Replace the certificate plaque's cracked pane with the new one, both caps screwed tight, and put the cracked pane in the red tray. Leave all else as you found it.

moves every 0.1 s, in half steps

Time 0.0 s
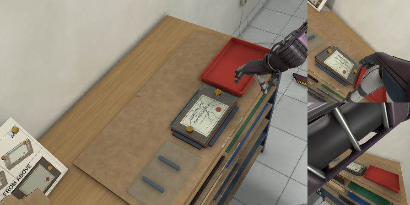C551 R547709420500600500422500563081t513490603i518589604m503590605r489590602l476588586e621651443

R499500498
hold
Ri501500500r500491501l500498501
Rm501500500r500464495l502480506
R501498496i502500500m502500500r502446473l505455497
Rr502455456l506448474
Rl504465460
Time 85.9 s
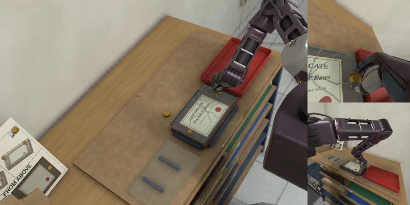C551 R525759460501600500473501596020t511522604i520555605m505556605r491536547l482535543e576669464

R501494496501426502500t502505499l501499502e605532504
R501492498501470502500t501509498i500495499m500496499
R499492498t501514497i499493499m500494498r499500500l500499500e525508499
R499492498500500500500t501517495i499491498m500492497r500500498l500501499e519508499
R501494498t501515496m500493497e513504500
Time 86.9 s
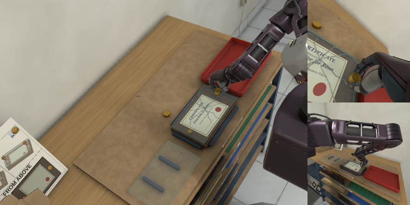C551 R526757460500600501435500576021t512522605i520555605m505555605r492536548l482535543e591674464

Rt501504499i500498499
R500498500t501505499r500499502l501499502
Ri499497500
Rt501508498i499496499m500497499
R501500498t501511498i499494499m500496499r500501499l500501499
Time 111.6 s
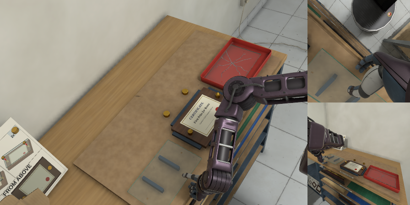C551 R490763366428543554535590474041t513513604i520567605m505566605r492534556l482533551e535696402

R494518505501500502500e508526500
R489506509e507514506
R483500514501500502500e505510506
R476502518e507512506
R477502516501500502500e505510504
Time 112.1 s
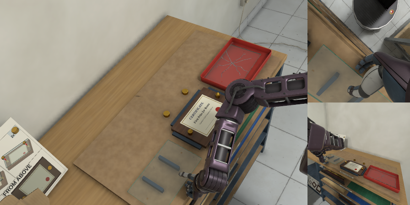C551 R487764369427543554534590475040t513513604i520567605m505564605r492534556l482533551e537701403

R479500515503500503500m500503501e505508504
R481500515503500503500e505510504
R481500515m500504501e505510504
R483500514501500502500e505510504
R486500511e504510501
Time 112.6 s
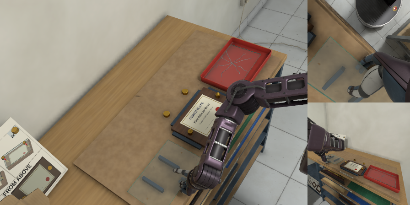C551 R482764372427541555533591476041t513512604i520567605m505565605r492534556l482533551e538703404

R493498504503500503500e502504501
R498494501503500505500m500504500e498496499
R501490498505500506500e494482500
R503486497506500508500e490478497
R503484497506500508500m500499500e489478495
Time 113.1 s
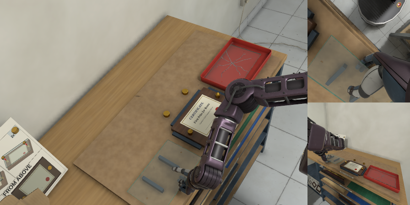C551 R482762373425535556528594479043t513512604i520567605m505569605r492534556l482533551e537701404

R502486499505500506500m500498500e492480498
R502492499503500503500i500499500e496488499
Re497494497
Rm500499500
hold
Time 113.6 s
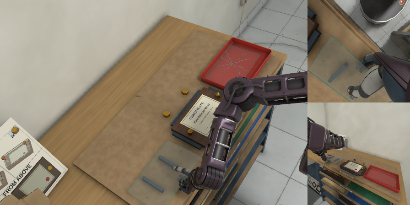C551 R482761373424532557526595481043t513512604i520567605m505568605r492534556l482533551e536698403

Ri500498501m500498500
Rt501512501
Rt503527498i500498500
Rt505536491
Rt507539482
Rt506529481
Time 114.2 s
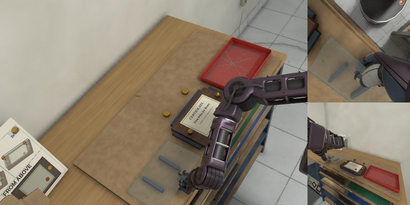C551 R482761373424532557526595481008t517546598i520566606m505566606r492534556l482533551e536698403

hold
Rt502511490
Rt502513486
Rt501514484
Rt501512486i499495500
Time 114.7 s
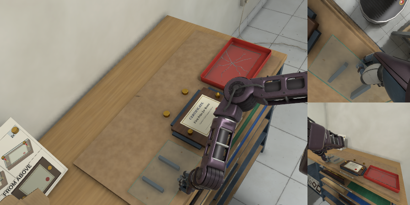C551 R482761373424532557526595481000t520562586i520571605m506570606r492534556l482533551e536698403

Rt501510489i499493500
Rt502508490m500495499
hold
R502498499
R502492499501496502500
R502486499503494505500
R502482499503494503500e496480505
